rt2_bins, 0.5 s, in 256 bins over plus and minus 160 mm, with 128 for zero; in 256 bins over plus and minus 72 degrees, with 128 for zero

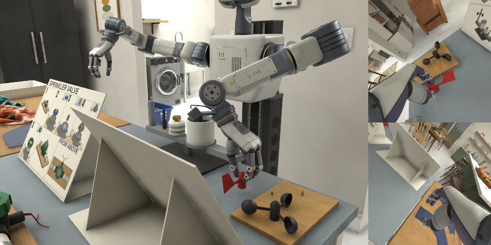R 520 -376 252, 0 0 -100, 98 17 0, 37, tips 15 21 124, 24 73 125, 7 73 125, -10 40 66, -22 39 59. L 545 386 57, 0 0 -100, 11 -99 0, 14, tips 15 -33 124, 23 -62 125, 6 -62 125, -9 -40 59, -21 -39 54. Camera 1124 820 417, -63 -72 -29, -74 67 -3

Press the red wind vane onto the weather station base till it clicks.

0 128 128 128 128 128 128 155 128 128 128 128 128 128 128 128 128 128 128 128 128 128 128 125 102 214 128 128 98 255 128 128 128 128 128 128 128 128 128 127 127 127 128 127 127
